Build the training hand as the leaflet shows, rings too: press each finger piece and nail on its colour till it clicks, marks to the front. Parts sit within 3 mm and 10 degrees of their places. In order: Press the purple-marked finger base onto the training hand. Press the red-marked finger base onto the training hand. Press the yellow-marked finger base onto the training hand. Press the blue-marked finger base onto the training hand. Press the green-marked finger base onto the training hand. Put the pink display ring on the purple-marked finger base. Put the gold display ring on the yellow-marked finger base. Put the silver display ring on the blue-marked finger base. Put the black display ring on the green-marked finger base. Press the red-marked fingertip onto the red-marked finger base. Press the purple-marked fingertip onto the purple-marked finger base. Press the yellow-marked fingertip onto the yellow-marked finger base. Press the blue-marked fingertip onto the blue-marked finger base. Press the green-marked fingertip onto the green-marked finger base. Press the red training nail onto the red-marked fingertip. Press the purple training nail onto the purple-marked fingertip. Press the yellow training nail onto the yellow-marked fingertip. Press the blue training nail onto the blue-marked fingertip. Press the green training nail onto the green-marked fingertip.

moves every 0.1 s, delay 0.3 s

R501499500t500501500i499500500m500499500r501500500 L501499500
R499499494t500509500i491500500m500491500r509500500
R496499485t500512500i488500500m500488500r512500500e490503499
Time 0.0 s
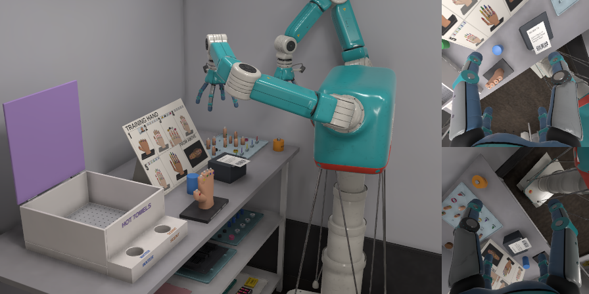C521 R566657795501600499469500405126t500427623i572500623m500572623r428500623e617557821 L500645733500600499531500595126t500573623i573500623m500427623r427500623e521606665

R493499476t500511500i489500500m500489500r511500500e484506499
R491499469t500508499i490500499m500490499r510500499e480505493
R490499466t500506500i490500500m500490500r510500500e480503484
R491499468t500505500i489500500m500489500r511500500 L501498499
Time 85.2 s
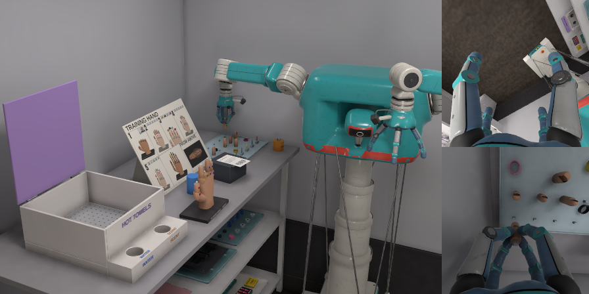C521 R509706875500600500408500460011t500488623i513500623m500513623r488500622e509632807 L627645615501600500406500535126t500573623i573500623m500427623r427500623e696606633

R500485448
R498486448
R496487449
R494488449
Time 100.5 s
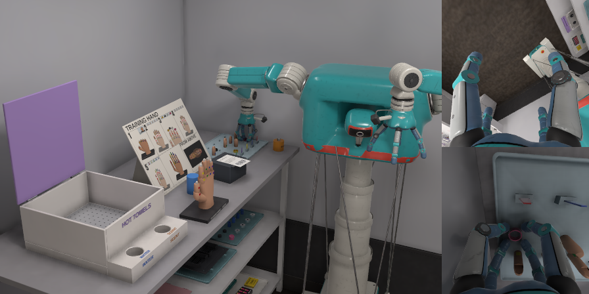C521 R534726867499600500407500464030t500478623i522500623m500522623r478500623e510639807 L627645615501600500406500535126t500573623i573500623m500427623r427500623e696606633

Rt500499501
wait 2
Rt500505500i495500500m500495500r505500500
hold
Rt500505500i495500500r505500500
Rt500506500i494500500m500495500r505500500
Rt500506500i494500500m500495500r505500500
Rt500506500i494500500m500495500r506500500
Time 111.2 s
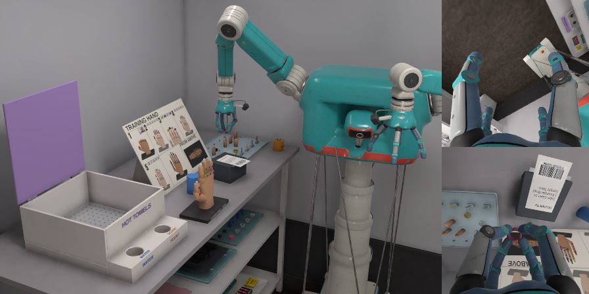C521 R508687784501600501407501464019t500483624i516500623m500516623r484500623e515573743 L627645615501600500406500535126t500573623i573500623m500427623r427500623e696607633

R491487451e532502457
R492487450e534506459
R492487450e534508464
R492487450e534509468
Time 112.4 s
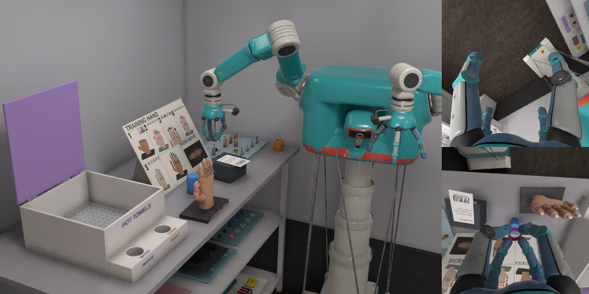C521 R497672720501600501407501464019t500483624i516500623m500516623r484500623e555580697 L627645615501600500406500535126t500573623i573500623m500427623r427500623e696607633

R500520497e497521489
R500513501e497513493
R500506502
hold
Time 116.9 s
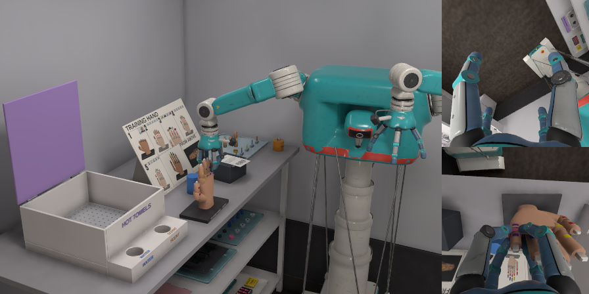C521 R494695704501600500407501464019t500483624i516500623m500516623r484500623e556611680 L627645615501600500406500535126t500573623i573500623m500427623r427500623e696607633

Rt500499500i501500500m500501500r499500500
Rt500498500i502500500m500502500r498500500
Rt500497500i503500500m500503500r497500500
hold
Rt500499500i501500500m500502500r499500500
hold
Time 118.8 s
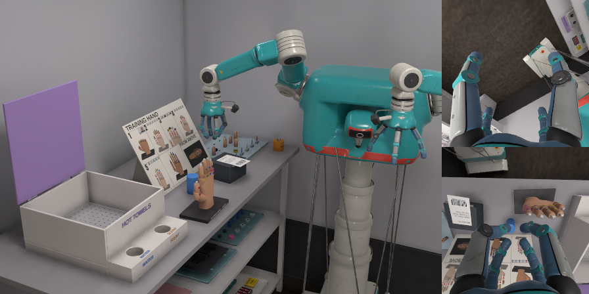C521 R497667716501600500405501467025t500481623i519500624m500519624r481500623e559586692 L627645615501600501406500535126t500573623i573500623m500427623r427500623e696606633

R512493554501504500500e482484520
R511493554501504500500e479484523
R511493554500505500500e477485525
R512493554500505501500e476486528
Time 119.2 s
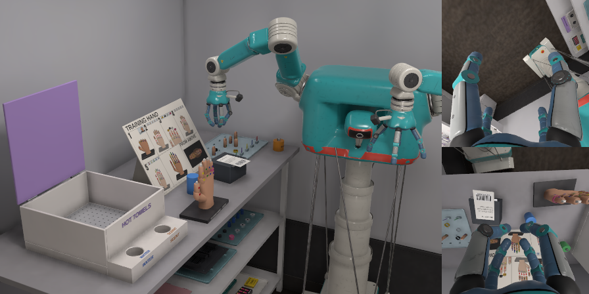C521 R502664739501600500404501473025t500481623i519500624m500519624r481500623e553577699 L627645615501600501406500535126t500573623i573500623m500427623r427500623e696607633

R512493554501505500500e477487531
R511493555501505500500e476488534
R511494554501505500500e476490537
R511496554501505500500
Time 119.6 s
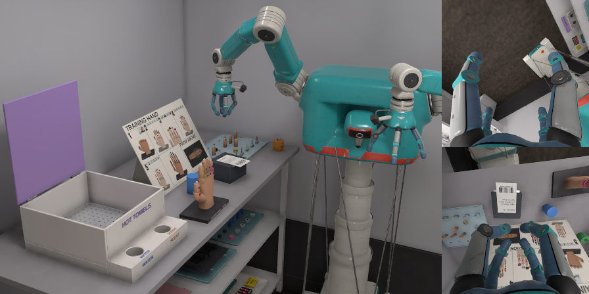C521 R507661763500600499402500480025t500481623i519500624m500519624r481500623e543570711 L627645615501600501406500535126t500573623i573500623m500427623r427500623e696607633

R512500554501505500500
R512504554501505500500
R511509554500505500500e479500552
R511514552500505500500e480504553
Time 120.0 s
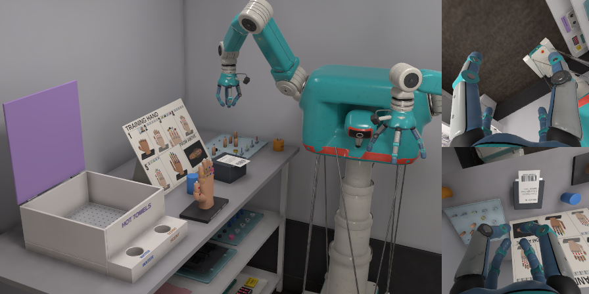C521 R512660786500600500401500487025t500481623i519500624m500519624r481500623e533565727 L627645615501600501406500535126t500573623i573500623m500427623r427500623e696606633

R511521548501504500500e471518546
R509529544501504500500e462532540
R507536538501505500500e464538539
R506541533501505501500e469541538
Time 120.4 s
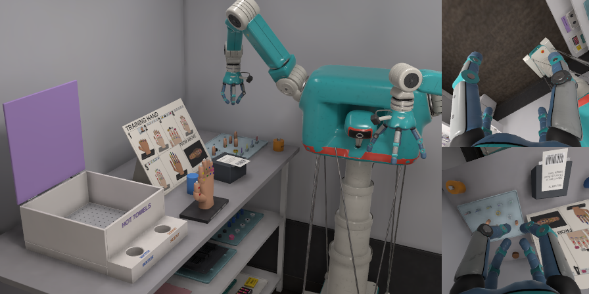C521 R517665809501600499400501494025t500481623i519500624m500519624r481500623e523566749 L627645615501600501406500535126t500573623i573500623m500427623r427500623e696607633

R506545526500504501500e477540537
R505548520500503500500e482541534
R503549514501503500500e486538528
R502547510501503501500
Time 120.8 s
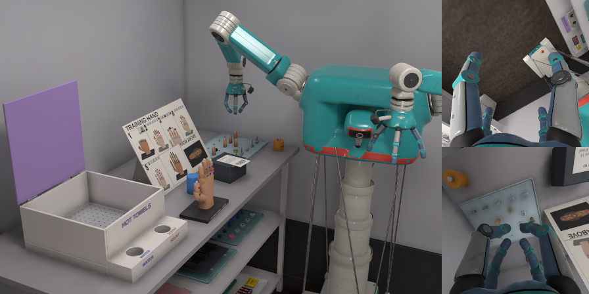C521 R520682825500600500400500501025t500481623i519500624m500519624r481500623e507582767 L627645615501600500406500535126t500573623i573500623m500427623r427500623e696607633

R501540505500502501500
R500532502500502500500
R500522500
R500514500
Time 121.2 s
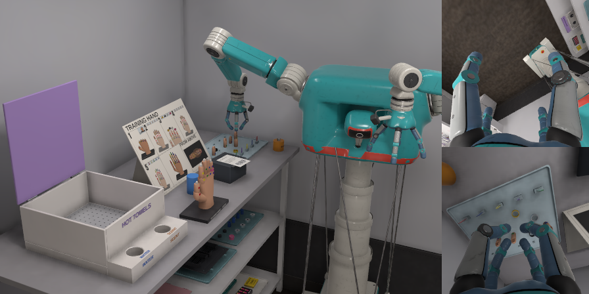C521 R521703831500600500400500505025t500481623i519500624m500519624r481500623e501598780 L627645615501600500406500535126t500573623i573500623m500427623r427500623e696606633

R500506500
R500501501
hold
hold
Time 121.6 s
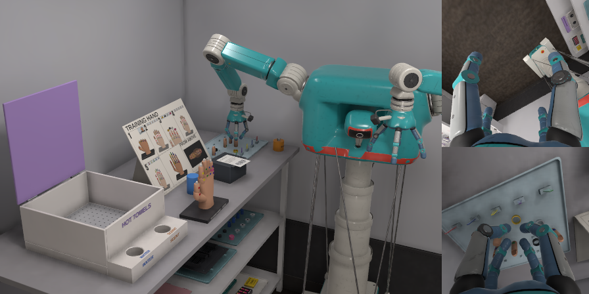C521 R521712831500600500400500507025t500481623i519500624m500519624r481500623e500606785 L627645615501600500406500535126t500573623i573500623m500427623r427500623e696607633

hold
R500506500t500497500i503500500m500503500r497500500
R499514499
R499518499
R499520500500500501500
R500520500
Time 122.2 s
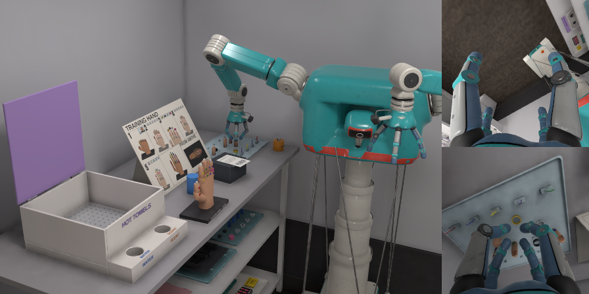C521 R521713831500600500400500507026t500480623i519500624m500520624r480500623e500607786 L627645615501600500406500535126t500573623i573500623m500427623r427500623e696606633

R500518500
R500514500
R500509500
R500504501
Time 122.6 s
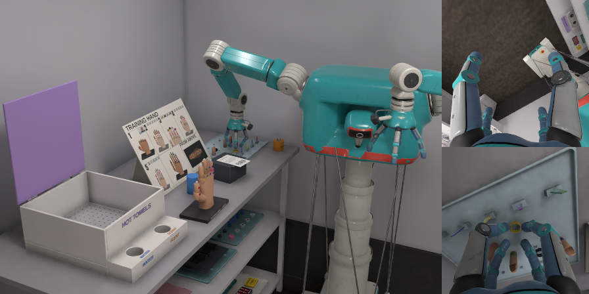C521 R521722831500600500400500507031t500478623i522500624m500522624r478500623e499613789 L627645615501600500406500535126t500573623i573500623m500427623r427500623e696607633

hold
Rm500500499
Ri500500499
hold
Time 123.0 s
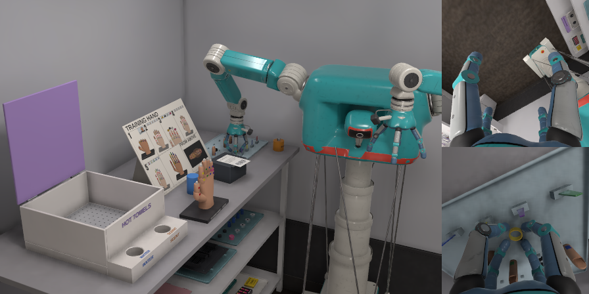C521 R521727831500600500400500506031t500478623i522500624m500522624r478500623e500616791 L627645615501600500406500535126t500573623i573500623m500427623r427500623e696606633

R500500500
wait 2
Rt500505500i496500500m500496500r505500500
hold
Rm500496500
Rt500506500i496500501m500496501r506500500
Rt500505500i496500500m500496500r505500500
Rt500506500i496500500m500495500r505500500
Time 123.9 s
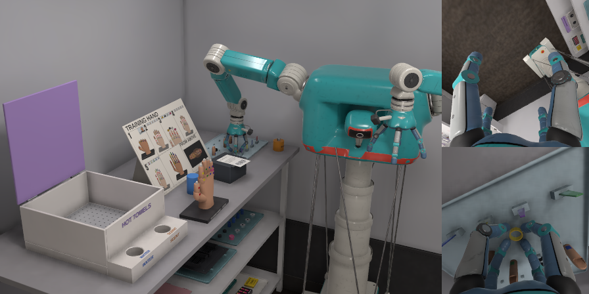C521 R521727831500600500400500506027t500480623i520500623m500520623r480500623e500616791 L627645615501600500406500535126t500573623i573500623m500427623r427500623e696607633

Rt500507499i499500499r501500499
Rt500504498i497500498r504500498
Ri496500498m500497498
Rm500496498r505500498
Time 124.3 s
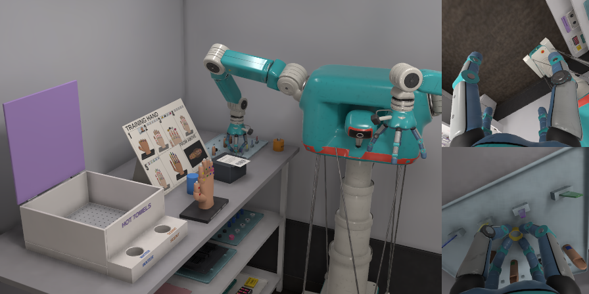C521 R521727831500600500400500507020t500483624i517500624m500517624r484500624e500616791 L628645615501600500406500535126t500573623i573500623m500427623r427500623e696607633

R499499501r504500499
R499496501
R499491501
R500486500i497500499
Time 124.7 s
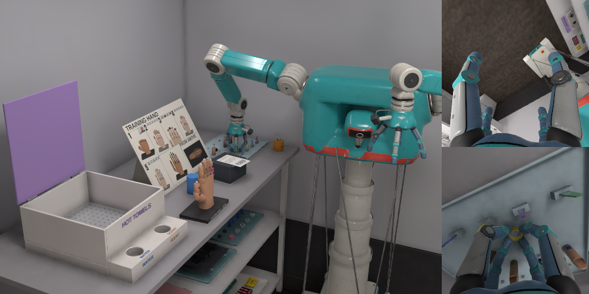C521 R521727831500600500400500507019t500484624i517500623m500516624r485500624e500616791 L627645615501600500406500535126t500573623i573500623m500427623r427500623e696607633

R501485500r504500498
R501489500
R500493501
hold
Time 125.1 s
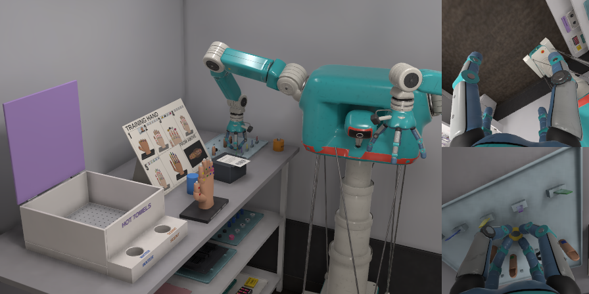C521 R521723831499600500400499506019t500484624i517500623m500516624r485500624e499614790 L627645615501600500406500535126t500573623i573500623m500427623r427500623e696607633

hold
hold
R500492500
R500483500
R500473500
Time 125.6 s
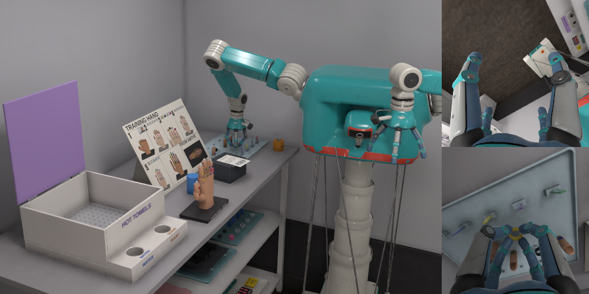C521 R521721831499600500400499506019t500484624i517500623m500516624r485500624e499612789 L627645615501600500406500535126t500573623i573500623m500427623r427500623e696606633

R500466499500499500500
R499458492499498500500
R497454484499497500500
R494458473500497500500e506464463
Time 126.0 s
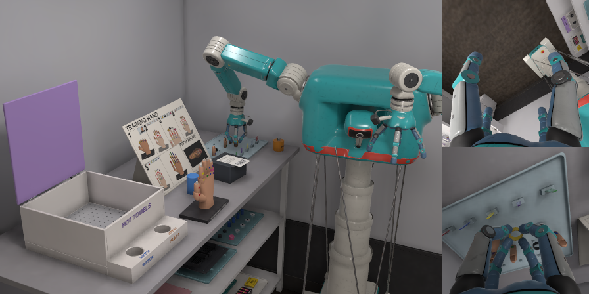C521 R521714831499600500400499507019t500484624i517500623m500516624r485500624e500607786 L627645615501600500406500535126t500573623i573500623m500427623r427500623e696607633

R492465463500496500500
R489475455500496500500
R488483451499496500500
R488488449499496500500
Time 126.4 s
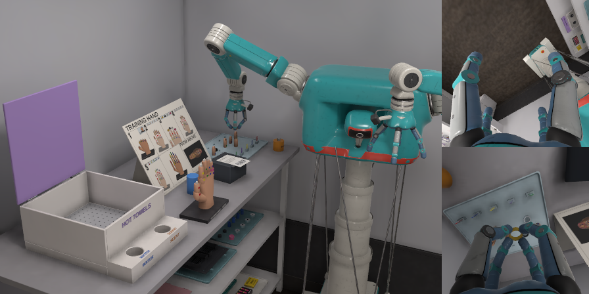C521 R519696823499600500400499503019t500484624i517500623m500516624r485500624e502592774 L627645615501600500406500535126t500573623i573500623m500427623r427500623e696607633

R488490448500496500500
R487490447500495500500
R488490448499495500500e523484460
R488490448499495500500e525487460
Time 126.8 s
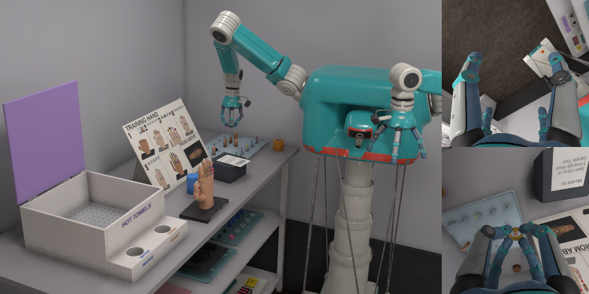C521 R514688802499600500400499497019t500484624i517500623m500516624r485500624e508579755 L627645615501600500406500535126t500573623i573500623m500427623r427500623e696607633

R487489448499495500500e526491458
R487489448499495500500
R487490447499495501500
R488490448499495501500
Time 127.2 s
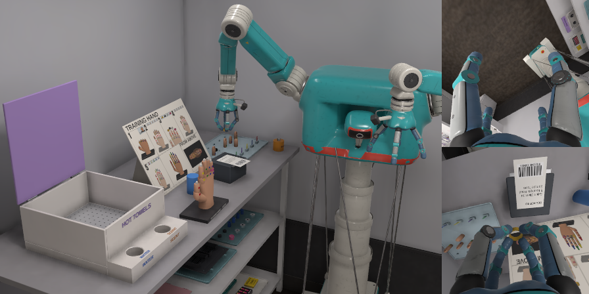C521 R508684779498600500401498489019t500484624i517500623m500516624r485500624e519572737 L627645615501600500406500535126t500573623i573500623m500427623r427500623e696607633

R489490448499495500500e533504463
R489490448499495500500e532506467
R488490448499496501500e530508470
R487490449500496501500e528510474
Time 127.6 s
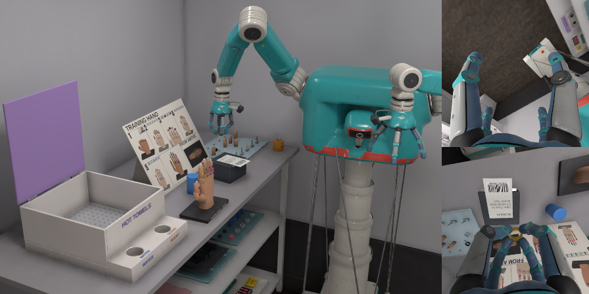C521 R503680756498600499402498482019t500484624i517500623m500516624r485500624e532572717 L627645615501600500406500535126t500573623i573500623m500427623r427500623e696607633

R488490448499495500500
R488489448499495500500
R488489449499496500500
R488490449499497500500
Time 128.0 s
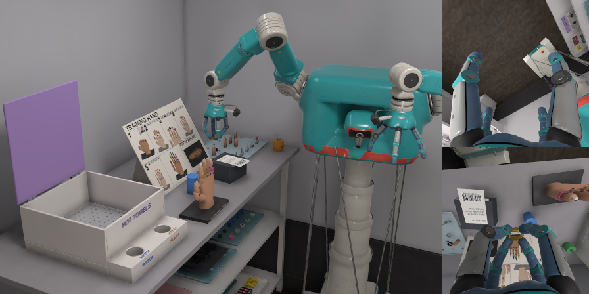C521 R497676733497600499403497475019t500484624i517500623m500516624r485500624e546576703 L627645615501600500406500535126t500573623i573500623m500427623r427500623e696606633

R487490449500497501500e515529475
R488492450500496501500e514536473
R490496454499496500500e505526483
R492506465e499523488
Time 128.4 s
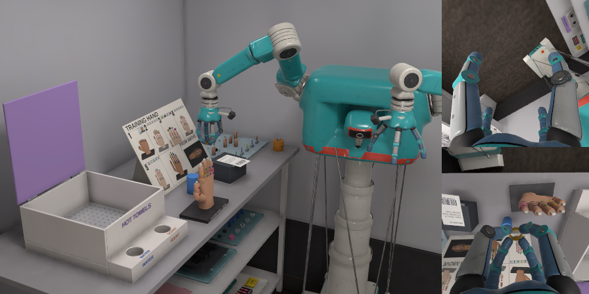C521 R492672710497600499405497469019t500484624i517500623m500516624r485500624e555582695 L627645615501600500406500535126t500573623i573500623m500427623r427500623e696607633

R495516479499499500500e499525488
R498517490e499521491
R499512497e500514494
R500506501
